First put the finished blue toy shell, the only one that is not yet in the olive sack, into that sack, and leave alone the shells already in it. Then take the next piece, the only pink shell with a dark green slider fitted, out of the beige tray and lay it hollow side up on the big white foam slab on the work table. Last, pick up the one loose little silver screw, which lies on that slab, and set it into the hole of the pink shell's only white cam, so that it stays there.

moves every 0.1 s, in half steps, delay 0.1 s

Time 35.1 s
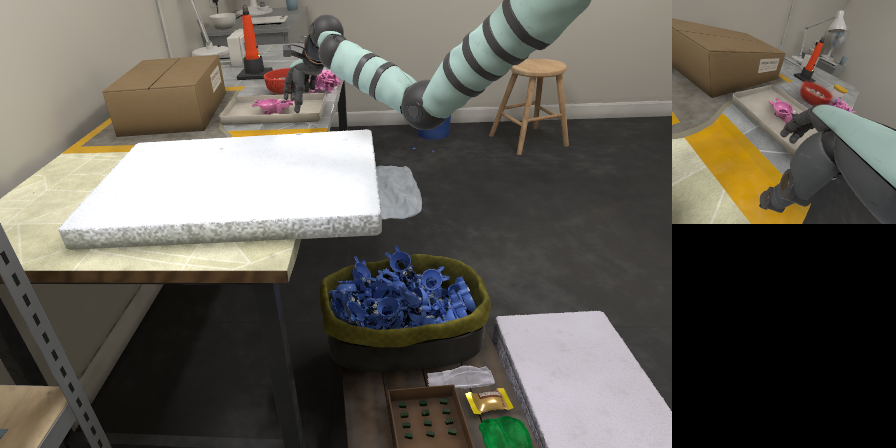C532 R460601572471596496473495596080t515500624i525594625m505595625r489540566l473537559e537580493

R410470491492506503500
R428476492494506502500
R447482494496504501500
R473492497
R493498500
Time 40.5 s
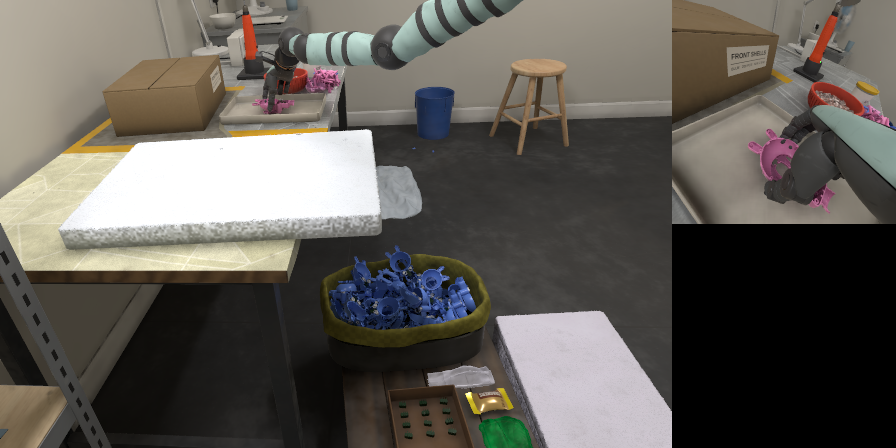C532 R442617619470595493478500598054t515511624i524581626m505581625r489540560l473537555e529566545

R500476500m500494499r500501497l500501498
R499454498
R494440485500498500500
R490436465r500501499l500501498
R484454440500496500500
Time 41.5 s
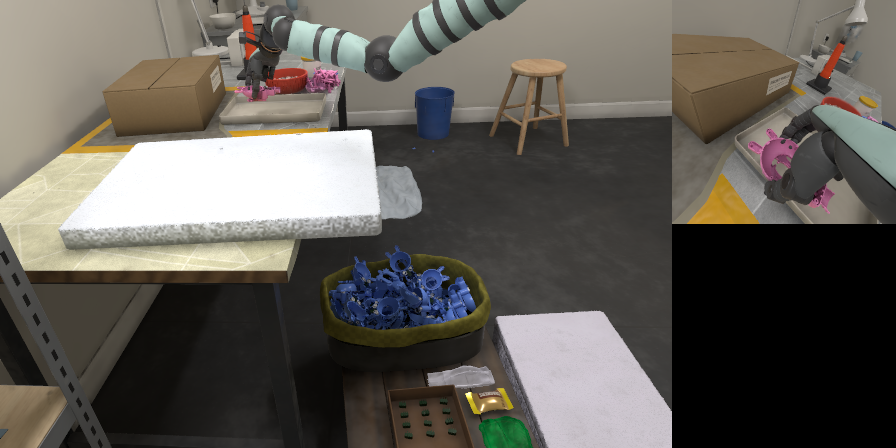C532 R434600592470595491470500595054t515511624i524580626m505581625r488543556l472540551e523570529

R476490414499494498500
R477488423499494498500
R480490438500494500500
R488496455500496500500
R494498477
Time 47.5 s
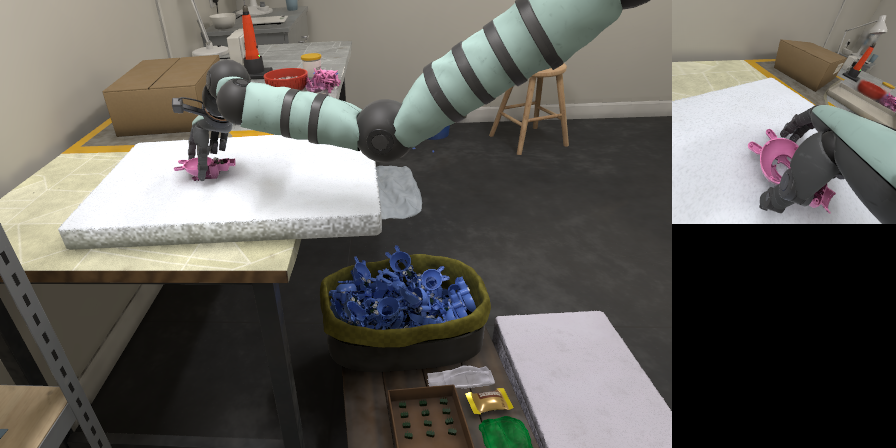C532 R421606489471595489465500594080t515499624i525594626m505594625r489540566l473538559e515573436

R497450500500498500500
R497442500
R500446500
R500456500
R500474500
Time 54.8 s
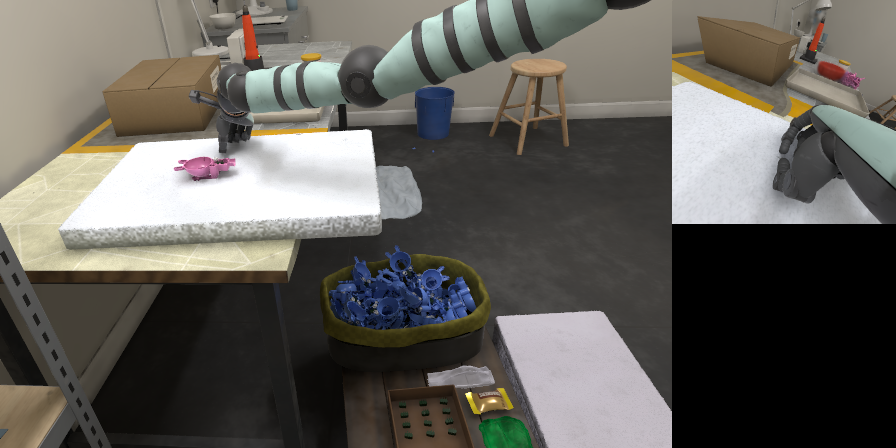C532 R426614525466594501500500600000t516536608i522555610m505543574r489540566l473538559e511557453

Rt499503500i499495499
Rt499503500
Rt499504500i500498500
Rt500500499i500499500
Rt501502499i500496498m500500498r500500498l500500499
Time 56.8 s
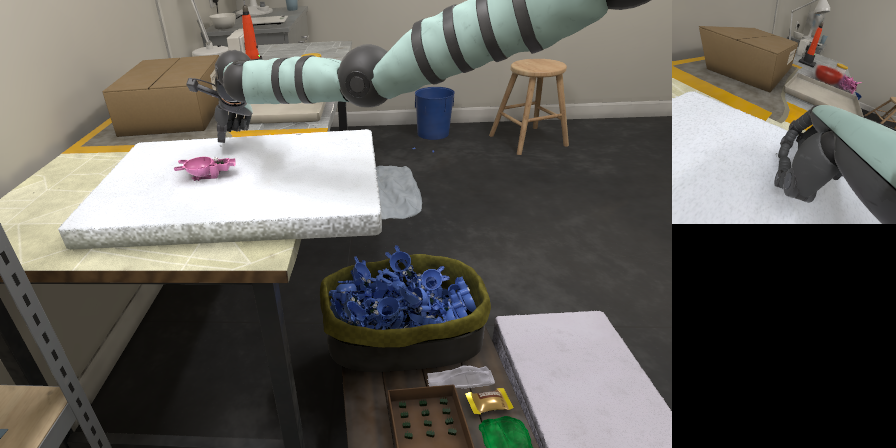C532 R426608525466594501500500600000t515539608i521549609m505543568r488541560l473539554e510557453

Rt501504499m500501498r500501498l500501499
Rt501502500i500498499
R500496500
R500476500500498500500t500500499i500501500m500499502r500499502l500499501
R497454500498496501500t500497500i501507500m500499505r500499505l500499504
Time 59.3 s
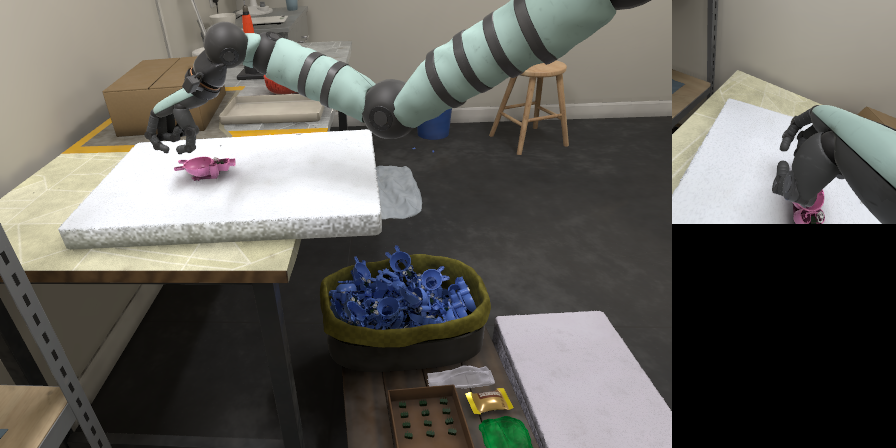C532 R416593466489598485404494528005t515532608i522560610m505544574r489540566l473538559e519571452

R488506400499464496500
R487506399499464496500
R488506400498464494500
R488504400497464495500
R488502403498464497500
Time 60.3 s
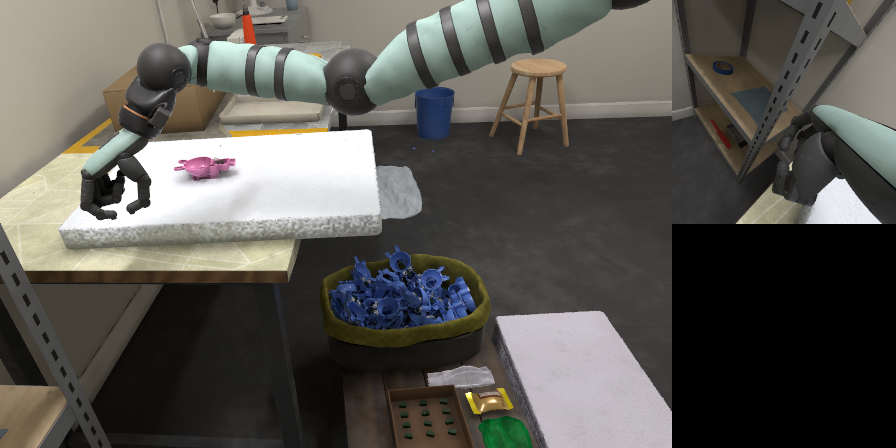C532 R410595411507598484408500460005t515532608i522560610m505544574r489540566l473538559e503552436

R488498428500474500500
R493498446501480502500
R497500472501490502500
R499502491
hold
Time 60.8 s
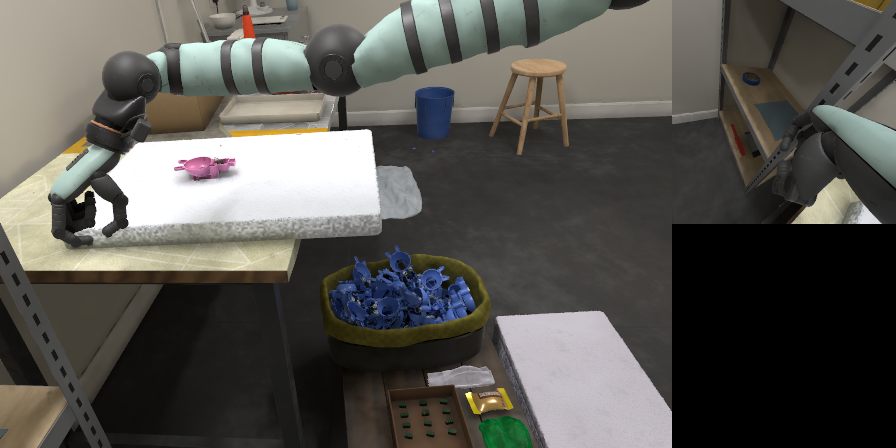C532 R409595399509599486415500447005t515532608i522560610m505544574r489540566l473538559e499544431

hold
B500499500
B500496500
R501500502 B500490500
B500482500
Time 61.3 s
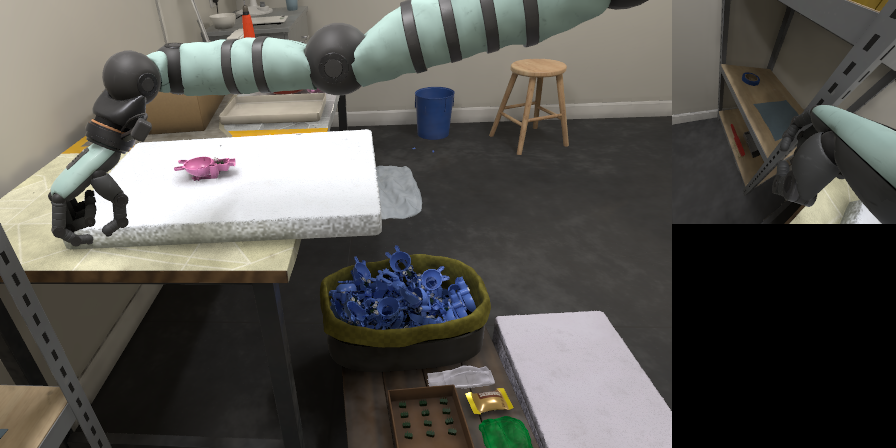C532 R409595400509599486415500447005t515532608i522560610m505544574r489540566l473538559e499544433

B500474500
B500467500
B501460500
B501454501
B500449501
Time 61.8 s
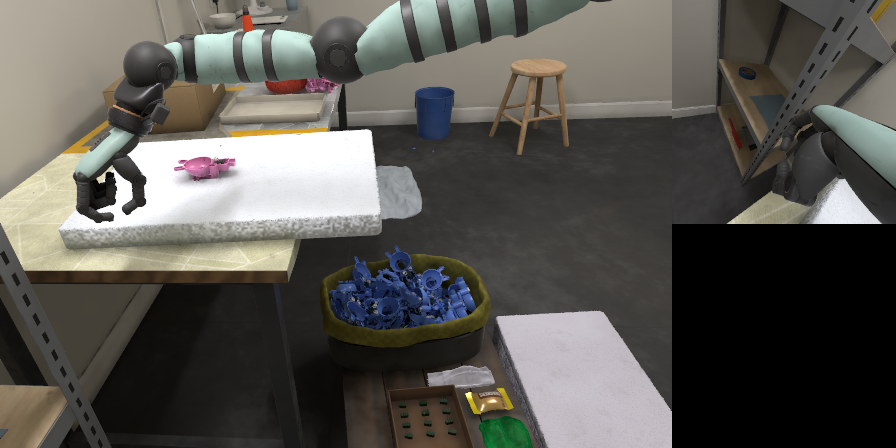C532 R410595420509599486415500447005t515532608i522560610m505544574r489540566l473538559e501544452

B500444500
B500439500
B501436500
B501434500
B500432501
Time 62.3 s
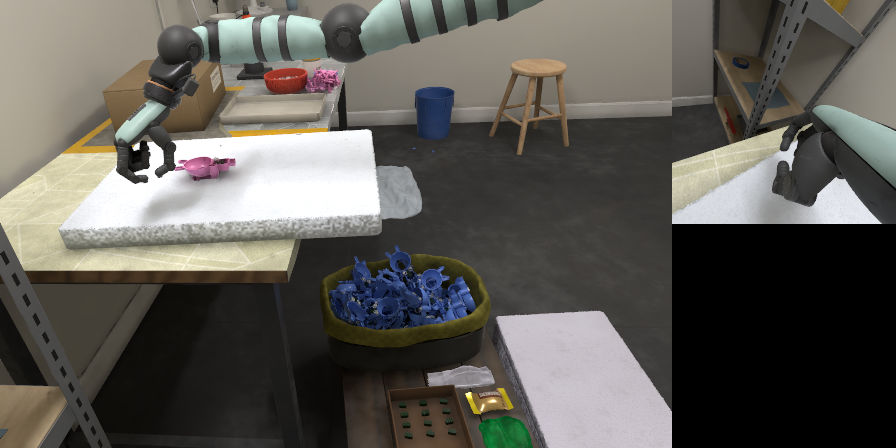C532 R413595454509599486415500447005t515532608i522560610m505544574r489540566l473538559e504544486

B500431501
B500431500
B501432500
B501434500
B500437500
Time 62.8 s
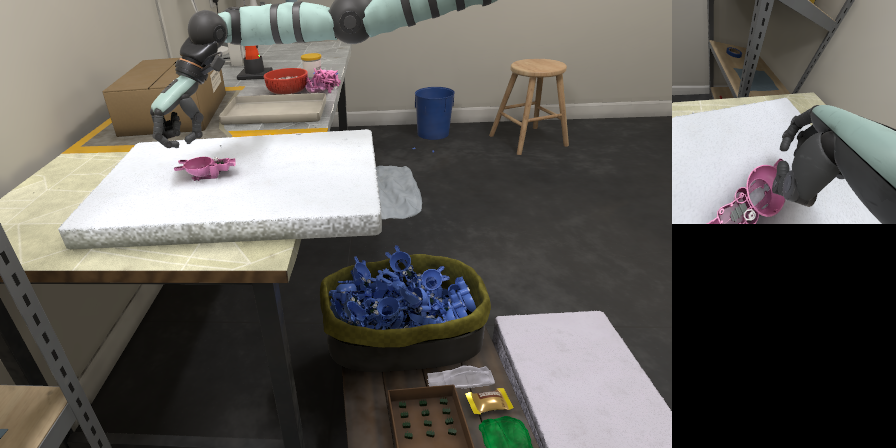C532 R417595492509599486415500447005t515532608i522560610m505544574r489540566l473538559e507544525

B500441501
B500445501
B500449500
B500455500
B500461500
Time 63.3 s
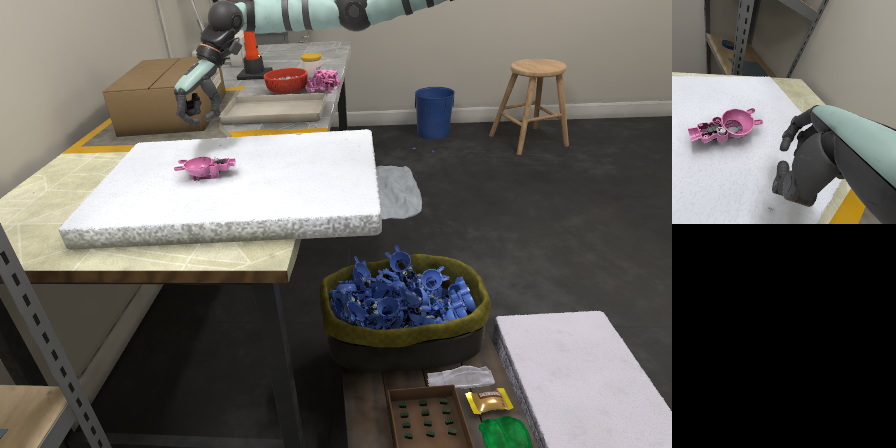C532 R420595522509599486415500447005t515532608i522560610m505544574r489540566l473538559e510544554

B500468500
B500475500
B500483500
B500491500
hold
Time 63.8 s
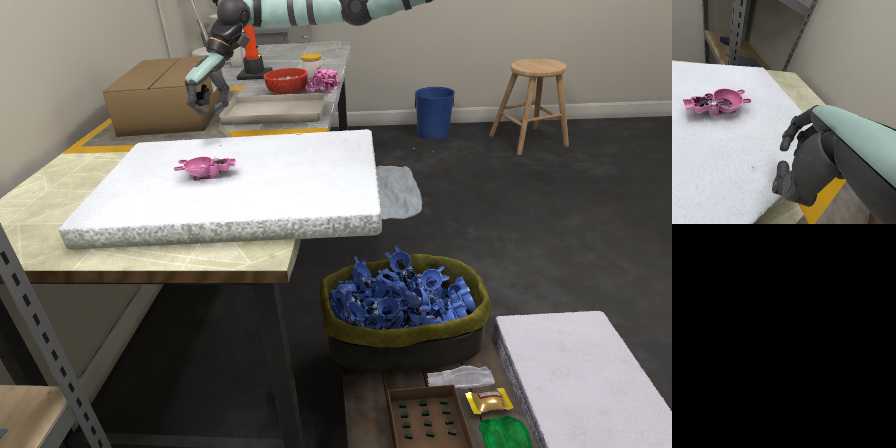C532 R421595535509599486415500447005t515532608i522560610m505544574r489540566l473538559e511544567

hold
hold
hold
R499522498
R498544497
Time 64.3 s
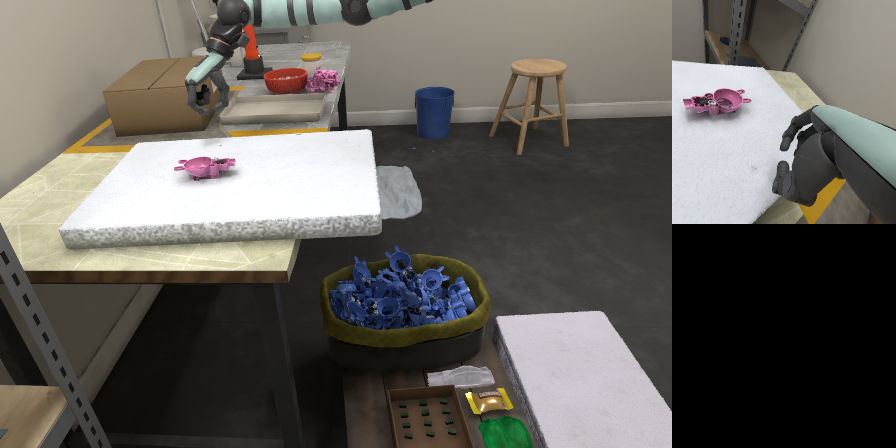C532 R420596534509599486415500447005t515532608i522560610m505544574r489540566l473538559e511545566

R500552497
R497546500
R497526500
hold
hold
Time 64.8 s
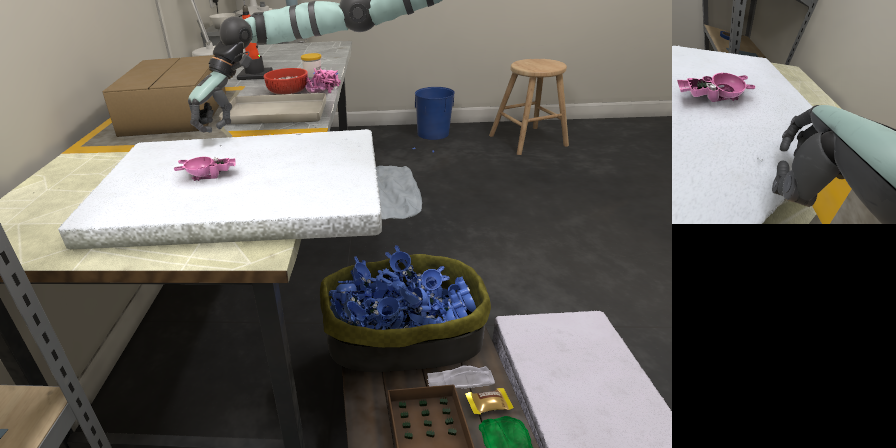C532 R420606534509599486415500447005t515532608i522560610m505544574r489540566l473538559e512548565

hold
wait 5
R499500498
R499500496
hold
hold
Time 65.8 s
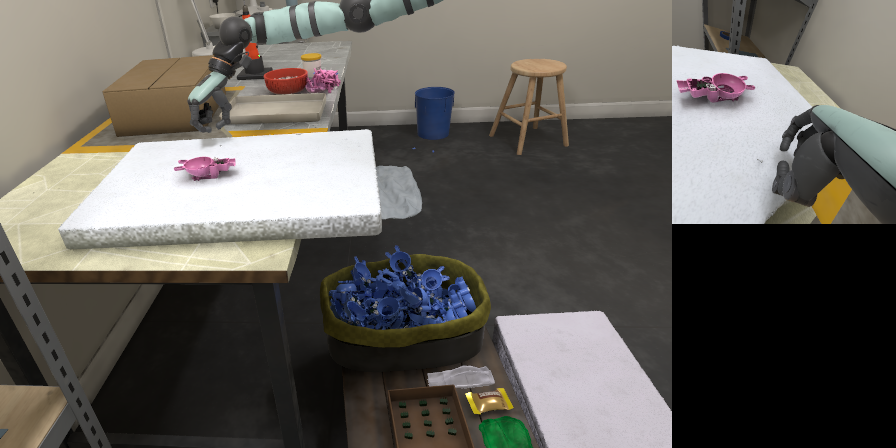C532 R420606533509599486415500447005t515532608i522560610m505544574r489540566l473538559e512548565

hold
R503504498496504498500
R505510494492506496500
R506514491489506495500
R505512489489508495500
R507514490490508493500
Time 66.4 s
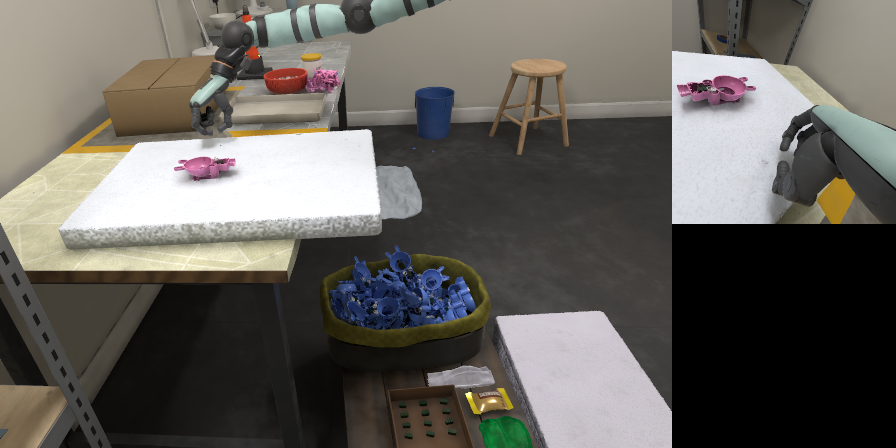C532 R421608531511597479413500451005t515532608i522560610m505544574r489540566l473538559e513550565

R507514490489508495500
R504516492490508497500
R507524495495504496500
R503524498498502497500
R499518498
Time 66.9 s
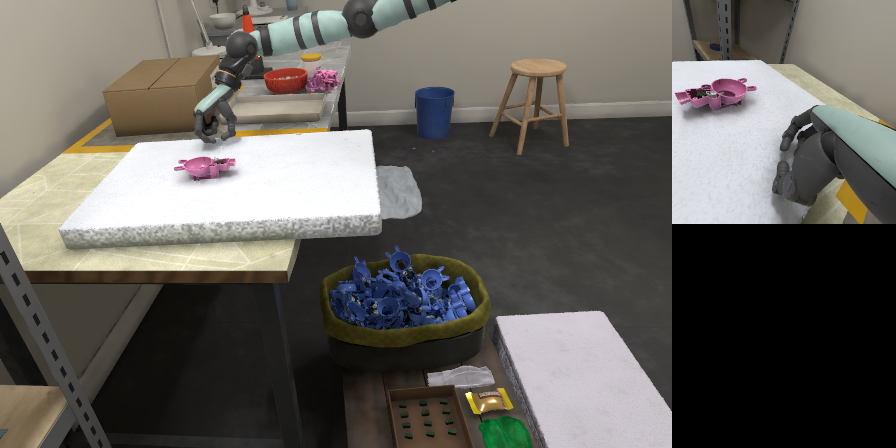C532 R423613529514595471410500456005t515532608i522560610m505544574r489540566l473538559e513551565

R500510500
hold
hold
R500502500
hold
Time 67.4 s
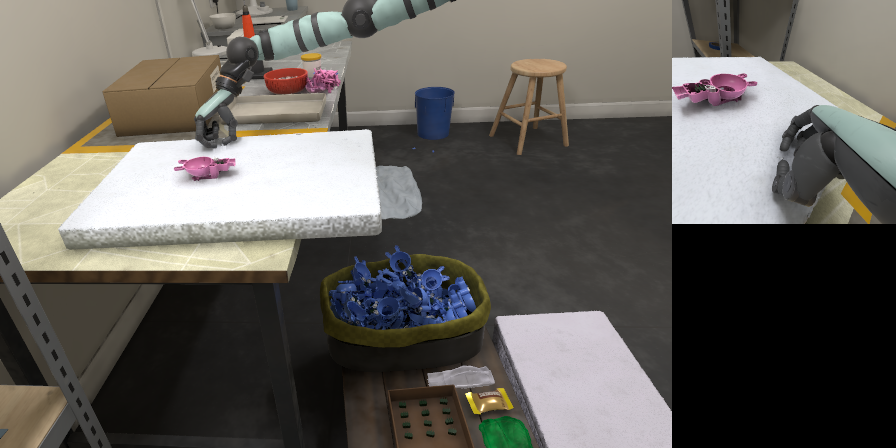C532 R423614529514595471410500456005t516532608i522560610m505544574r489540566l473538559e513551565

Rt499500501
hold
hold
R500500500
hold
hold
R500502500
R500504500
hold
Rt499499501
hold
hold
R501500502
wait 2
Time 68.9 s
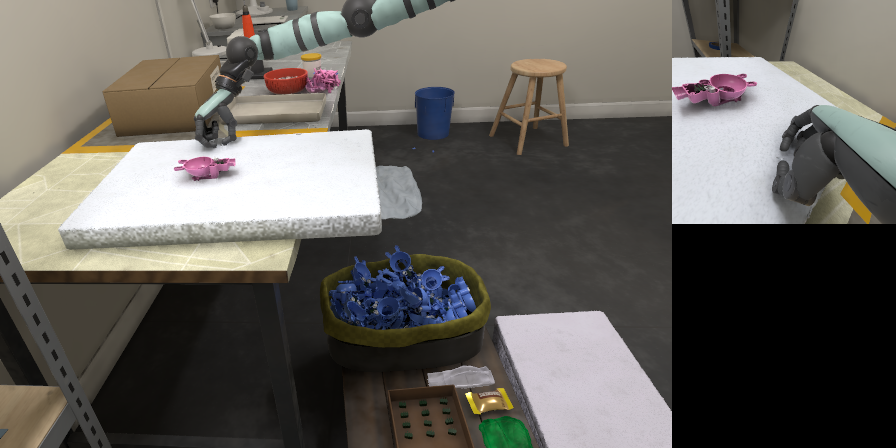C532 R423614529514595471410500456005t515532609i522560610m505544574r489540566l473538559e513551565

R500502500
hold
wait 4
Rt500503500i500496500
Rt500505500i499495500
Ri499495500
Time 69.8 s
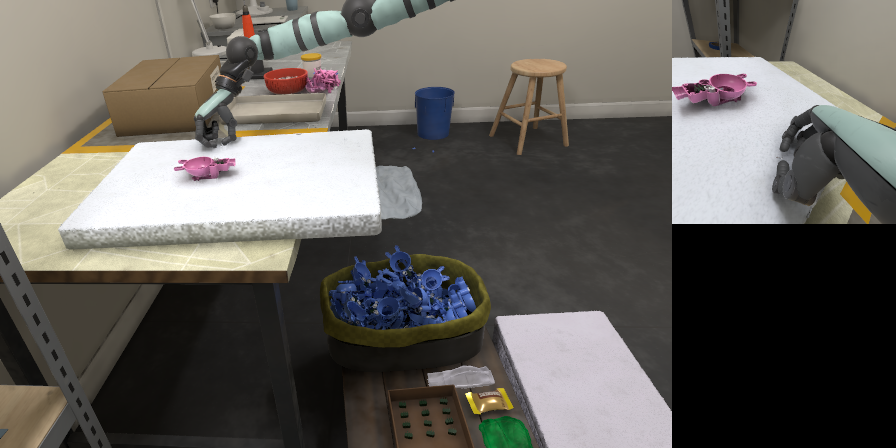C532 R423614529514595471410500456001t516534608i522558610m505544574r489540566l473538559e513551565

Ri500495500
Rt500503500i500495500
Ri500495499
Rt500503500
Rt500504500
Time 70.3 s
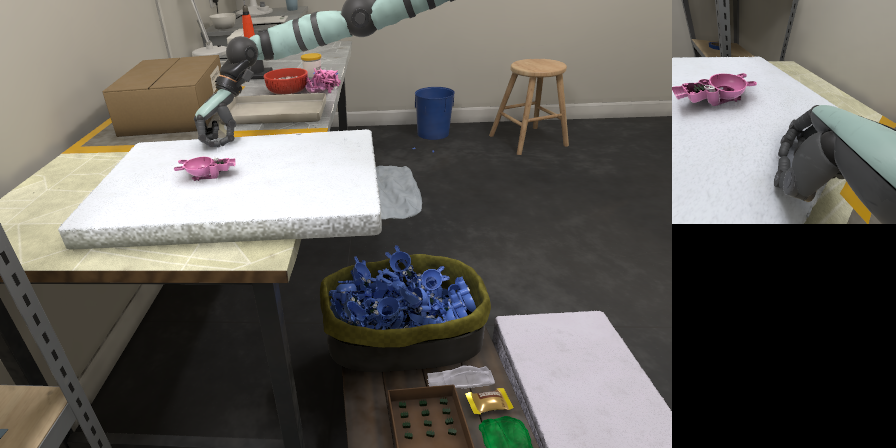C532 R423614529514595471410500456000t516538608i521551610m505544574r489540566l473538559e513551565

Rt500501499i500498499r500500499
Rt500503498i499495497m500500497r500500497l500500498
hold
R500502500m500500497r500500497l500500497
Rt501502499i500497498m500500497r500500497
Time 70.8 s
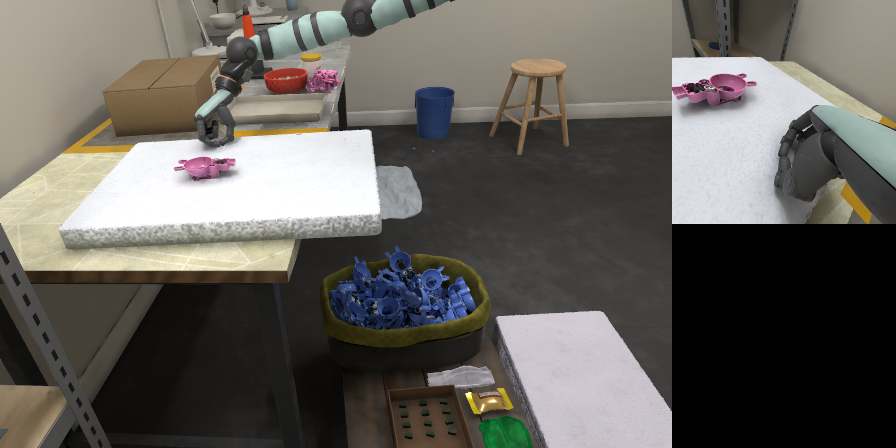C532 R423614529514595471410500456000t516538608i521551610m505544571r489540563l473538557e513551565

Rm500500497l500500498
R500500500r500501498l500501498
R502496499t500502499
R502490499
R500488500
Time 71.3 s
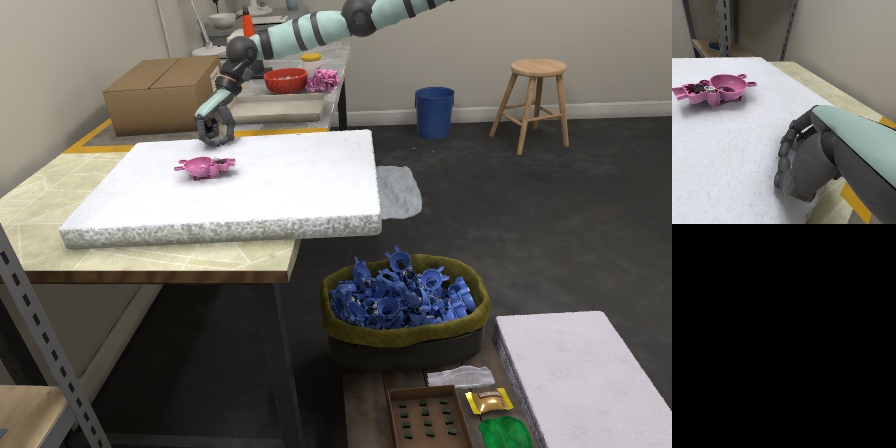C532 R423613529514595471410500456000t516538608i521551610m505544568r489541560l473539555e513551565

R498486501
R500482500
R500482500
R500484500
R500486500
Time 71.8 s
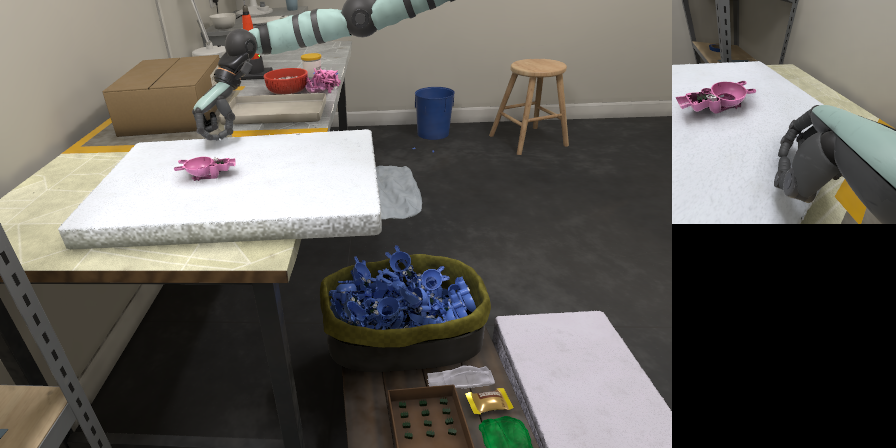C532 R423609529514595471410500456000t516538608i521551610m505544568r489541560l473539555e513551566

R500492500
hold
hold
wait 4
R493494480506498505500
R485486459514498510500
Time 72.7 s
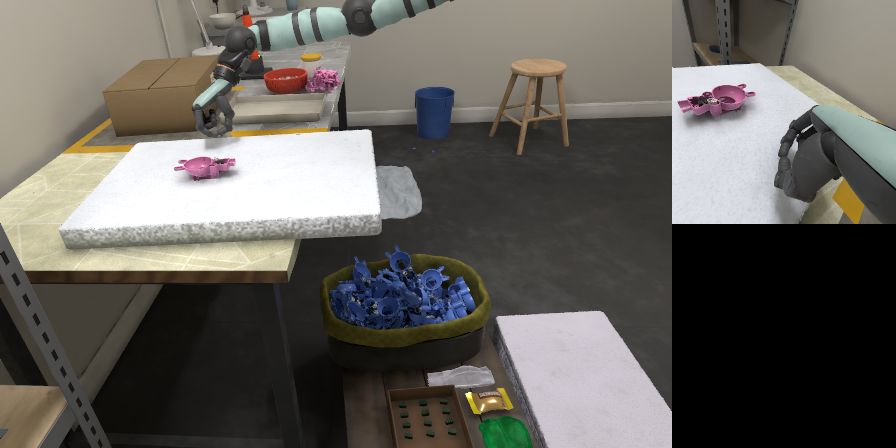C532 R423608529514595472410500456000t516538608i521551610m505544568r489541560l473539555e513552564

R482480444519496513500
R482476444523496518500
R486476449523496523500
R492476454523494525500
R494476465521492527500
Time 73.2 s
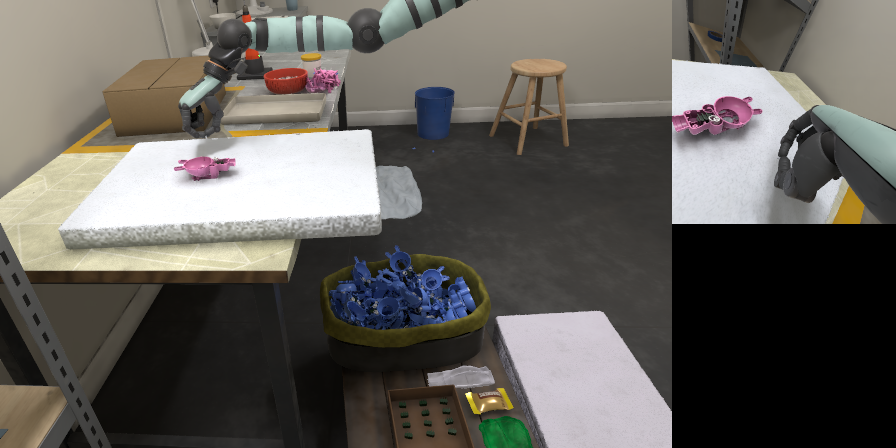C532 R418602515498600491413494452000t516538608i521551610m505544568r489541560l473539555e518562550

R500478473523492528500
R507480478523490528500
R513484481520490528500
R513486484520490528500
R514488482521490529500t501503499
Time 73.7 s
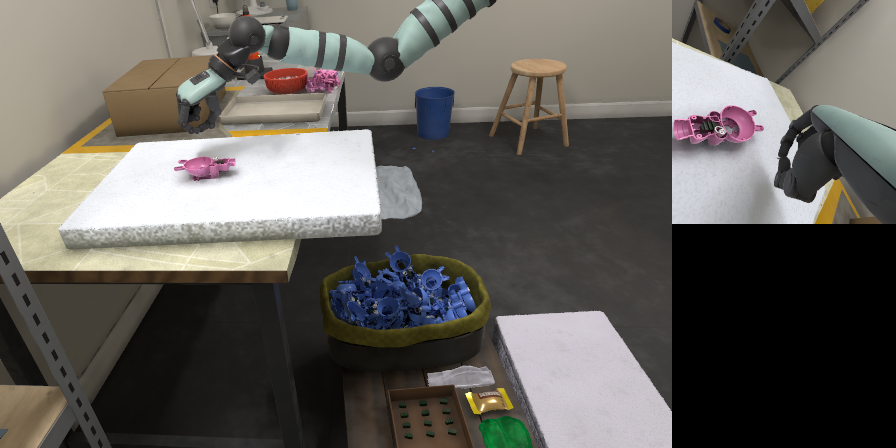C532 R418596509472595509421482442000t516538608i521551609m505544568r489541560l473539555e529577542

R516490481521490529500t501504498i500496498m500500499r500501499l500500499
R516494481521490527500m500501498
R515498477521492527500r500501498l500501499
R515498472523494528500i500497498
R520502469526496526500i500496498
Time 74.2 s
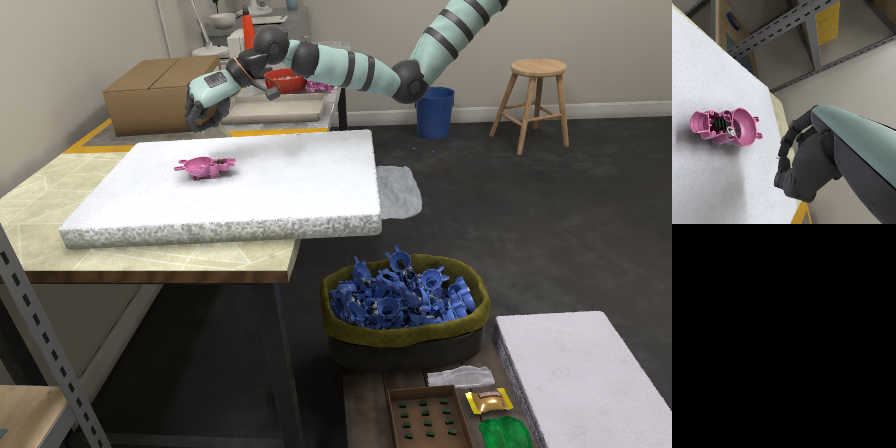C532 R421593503446581523432475431000t516538608i521551610m505545566r488542559l473539553e541587534

R520506466527498525500m500500499
R519510462526502523500t501505498l500500499
R522512462527504520500i500496497m500500499
R521516468524502517500t501504498
R515522477518502512500i500496498
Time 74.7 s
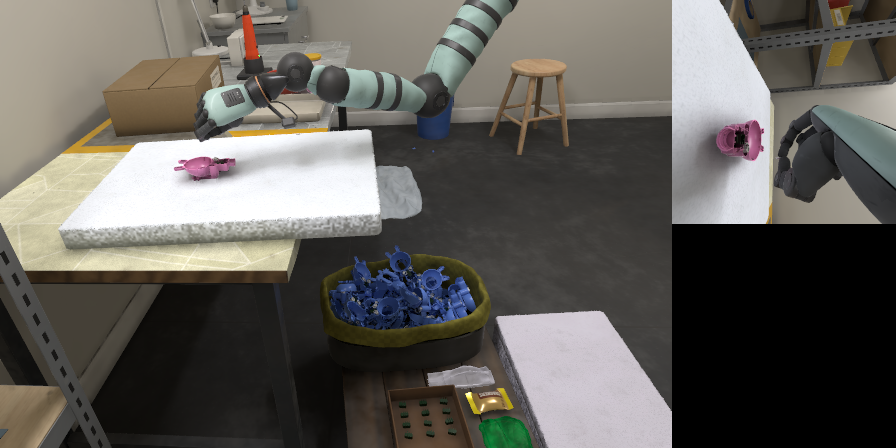C532 R427595494431560541437479425000t516538608i521551610m505545565r488542558l472539553e550591525

R508526487509502506500t501503499i500497499m500500501r500500501l500500501
R501526494504500502500t500503499m500499502
R500516500i500497498r500499502l500499502
hold
R499500498
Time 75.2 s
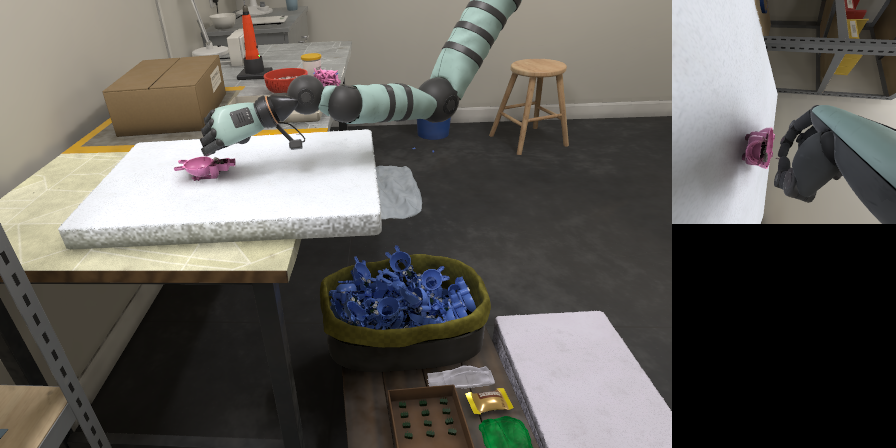C532 R428600492429554545438481424000t515538608i521551610m505544567r488541560l473539554e552592524

hold
hold
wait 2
R500502503
R499504506
R499506506
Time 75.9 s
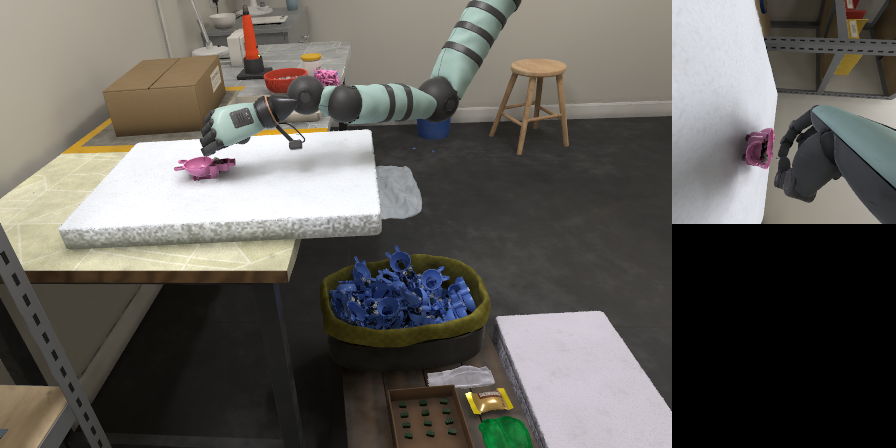C532 R428600492429554545438481424000t515538609i521551610m505544567r488541560l473539555e552592524

R501506504
R501506502
R500506500
hold
hold
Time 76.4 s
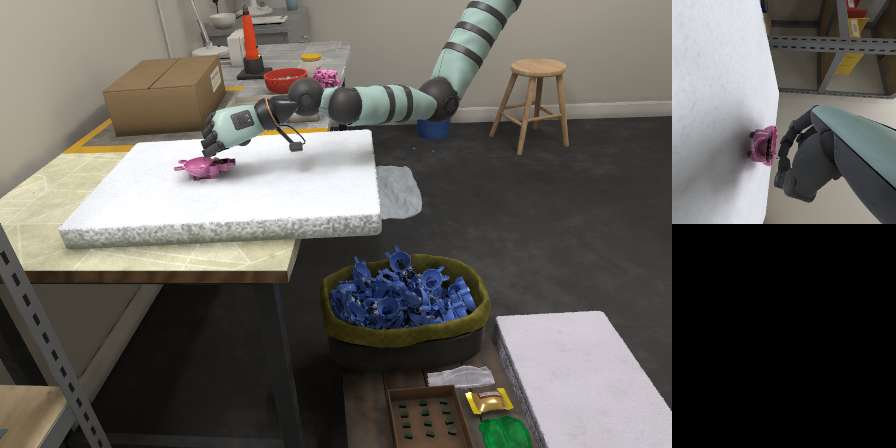C532 R428602493429554545438481424000t515538609i521551610m505544567r488541560l473539555e552593525

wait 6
R500500497
R500502497
hold
R498502501
hold
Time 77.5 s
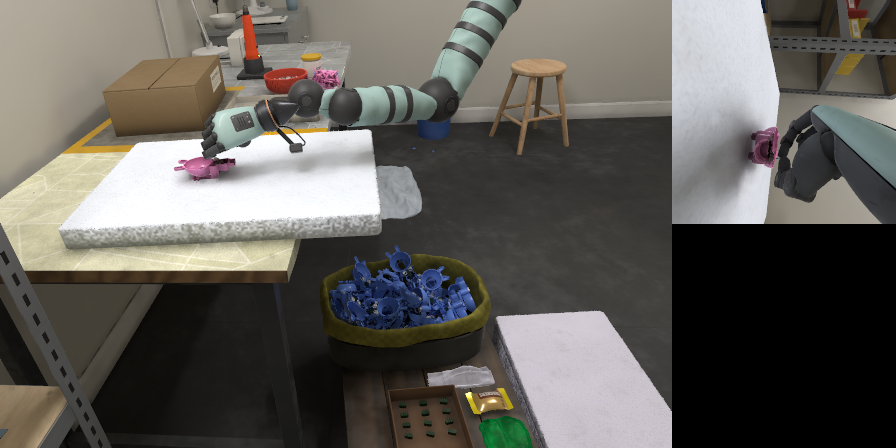C532 R428602493429554545438481424000t515538609i521551610m505544567r488541560l473539555e552592525

R500500500
hold
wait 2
R500504500
R500506500
R498506501
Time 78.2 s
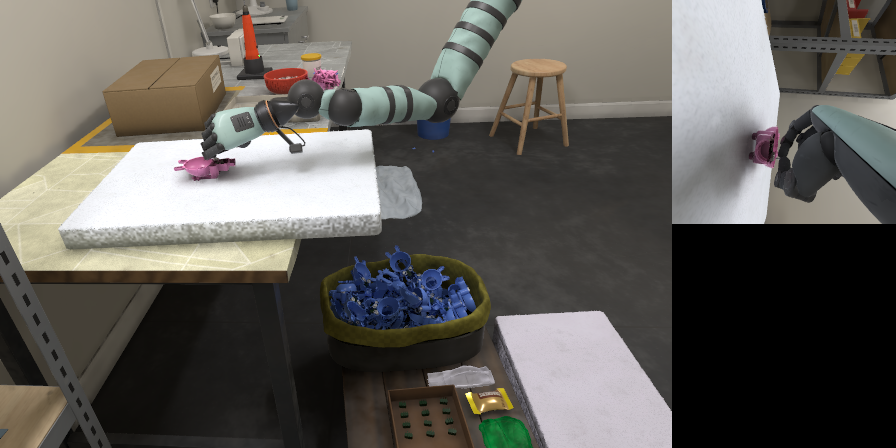C532 R428603493429554545438481424000t515538609i521551610m505544567r488541560l473539555e553593525

R498504501
R500502500
hold
hold
hold
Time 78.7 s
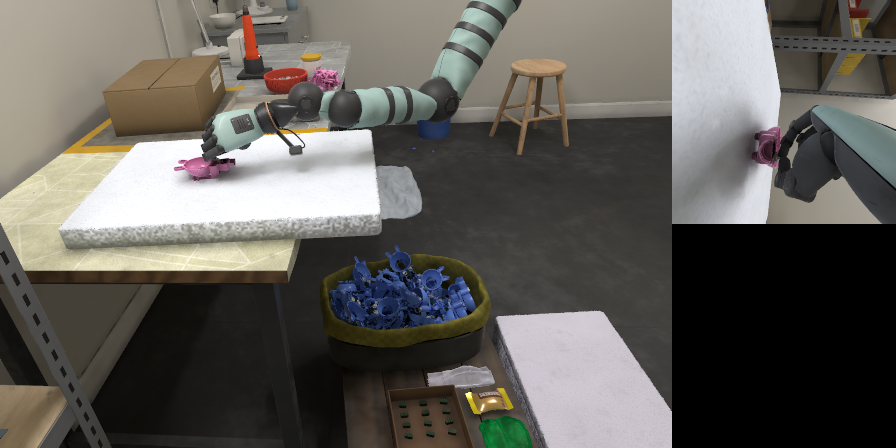C532 R428603493429554545438481424000t515538609i521551610m505544567r488541560l473539555e552593525

hold
R501504502
hold
hold
R502502499t501502499i500498499m500500501
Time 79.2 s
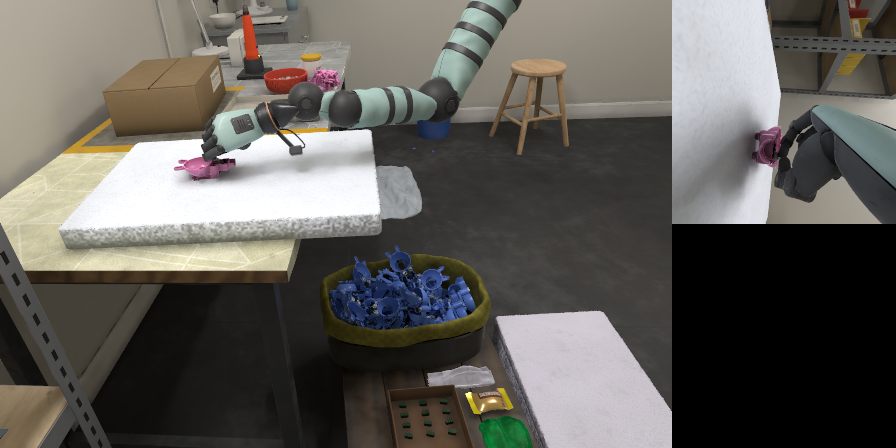C532 R428604493429554545438481424000t515538609i521551610m505544567r488541560l473539555e553593525

R502500499t500501500i500499500
Rt500499500i500501500m500500499
R500500500m500500499
Rt500498500i500502500
R500498500t500498500i500502500
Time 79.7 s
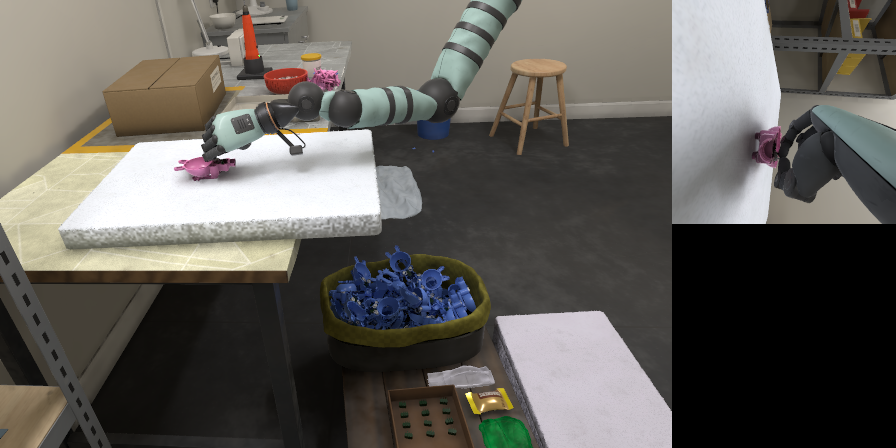C532 R428604493429554545438481424000t515537609i521551610m505544567r488541560l473539555e553593525

R500496500t500496500i500504500
R500494500t500494500i501509500m500500502r500500502l500500501
R500490500m500500505r500499504l500499503
R500484500t500498500m500500506r500499504l500499504
R500480500t500501500r500499503
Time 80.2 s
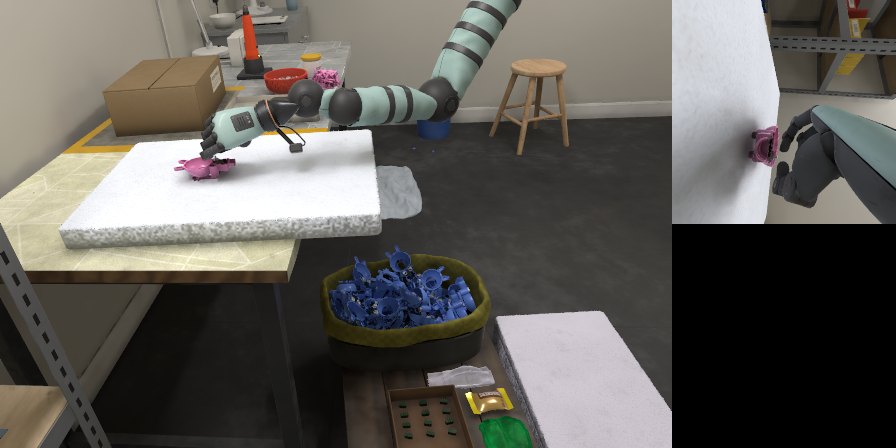C532 R428601493429554545438481424006t515531609i522561610m505543571r489540564l473538557e552592524

R500480500m500500503r500500502l500500502
R500482500
R500484500r500500501l500500501
R500490500
R498494501
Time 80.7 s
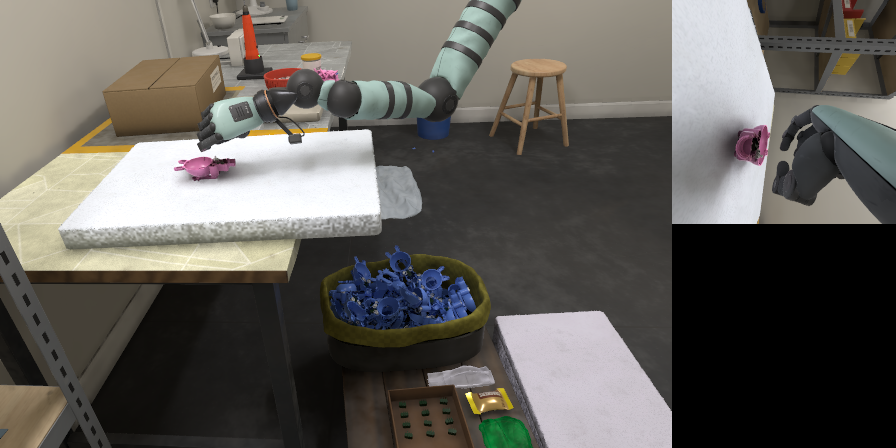C532 R428597493429554545438481424005t515532609i522561610m505543574r489540566l473538559e551592524

hold
hold
hold
R507478500t500498500i500502500
R514456500t500495500i500505500
R528440497t500491500i501508500
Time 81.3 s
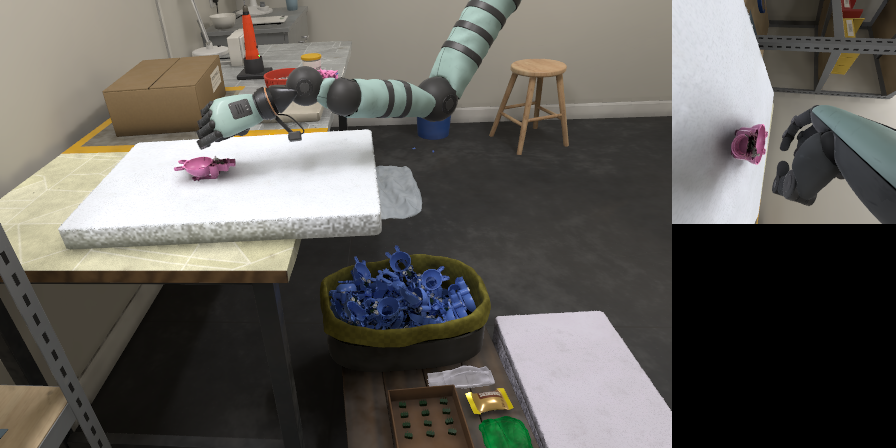C532 R429593493429554545438481424006t515531609i522562610m505543574r489540566l473538560e551591523

R542436500t500489501i501510500
R553440499t500489501i501511500
R559448500t500490501i501510501
R550460498
R536470499
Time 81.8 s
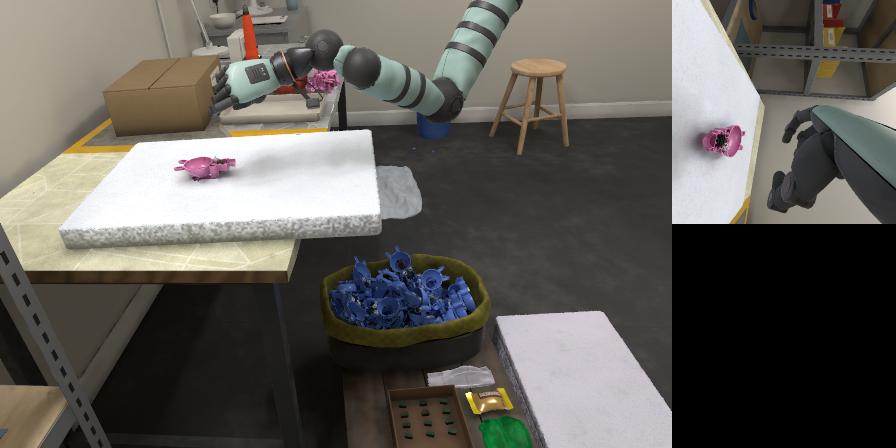C532 R442577493428554544438481424029t515516610i524577610m505543574r489540566l473538560e555592519

R517484500
R504494499
hold
R500500500
hold
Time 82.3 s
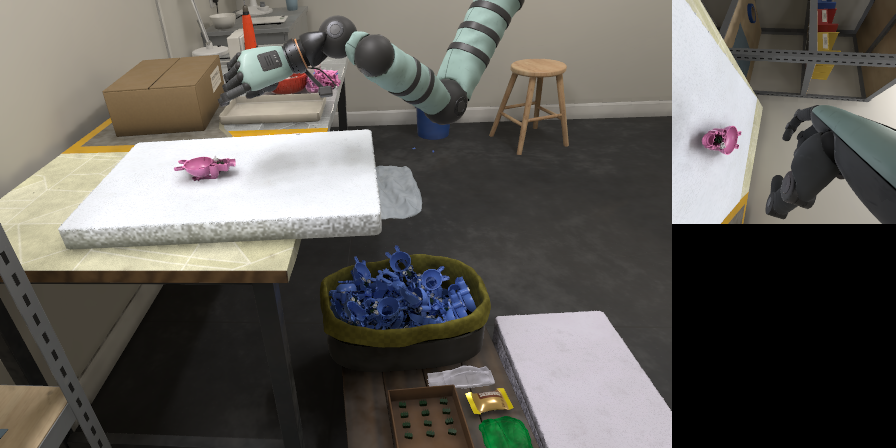C532 R445574493429554545438481424032t515514610i524579611m505543574r489540566l473538560e555591518

hold
hold
hold
hold
hold
